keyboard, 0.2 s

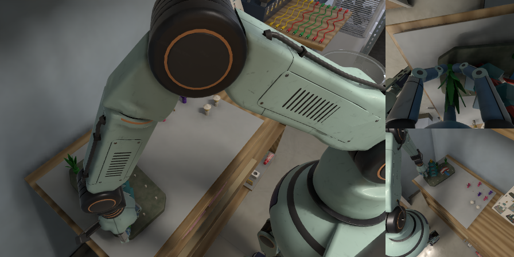R -181 699 269, 0 99 10, -24 -10 97, 12, tips 0 -13 146, 13 7 146, -12 7 147. Base. Camera 1516, 0 75 66, 100 0 0

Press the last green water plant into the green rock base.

> f6 x12
